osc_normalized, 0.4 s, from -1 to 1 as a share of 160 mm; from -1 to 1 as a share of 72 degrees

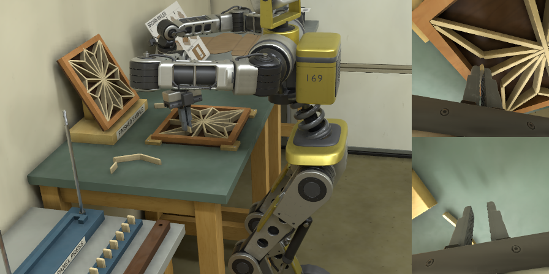R 507 -241 66, 17 -6 -98, -31 -95 0, 22. L 328 61 49, -9 9 -99, -71 -71 0, 5. Base. Camera -248 1648 815, 28 -86 -43, -96 -28 -6

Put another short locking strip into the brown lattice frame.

[0.642, -0.316, -0.046, -0.012, -0.069, 0.168, 0.60, 0.000, 0.000, 0.000, 0.000, 0.000, 0.000, 1.00, 0.000, 0.000, 0.000]
